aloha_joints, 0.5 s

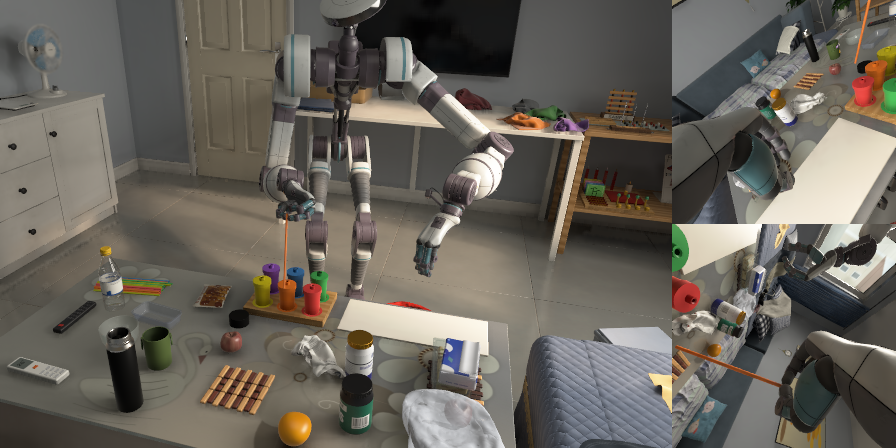R joints 25 10 -7 123 -2 -24 -72, 714 -216 343, 87 -49 -9, 50 86 10, 0, tips 25 48 133, 27 68 135, 9 55 83. L joints 75 45 -51 92 62 -55 -6, 799 209 219, 0 0 -100, -77 64 0, 21, tips 21 -37 153, 30 -79 155, 6 -79 155. Torso joints 347. Camera 2145 -167 967, -91 7 -41, 6 100 3
[1.307, 0.782, -0.892, 1.599, 1.083, -0.952, -0.110, 0.18, 0.021, -0.037, 0.153, 0.030, -0.079, 0.155, 0.006, -0.079, 0.155, 0.429, 0.173, -0.116, 2.153, -0.039, -0.427, -1.249, 0.00, 0.025, 0.048, 0.133, 0.027, 0.068, 0.135, 0.009, 0.055, 0.083, 0.347]

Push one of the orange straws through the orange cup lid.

[1.307, 0.782, -0.892, 1.599, 1.083, -0.952, -0.110, 0.18, 0.021, -0.037, 0.153, 0.030, -0.079, 0.155, 0.006, -0.079, 0.155, 0.423, 0.172, -0.116, 2.136, -0.043, -0.404, -1.247, 0.00, 0.025, 0.050, 0.132, 0.028, 0.066, 0.134, 0.009, 0.055, 0.083, 0.347]
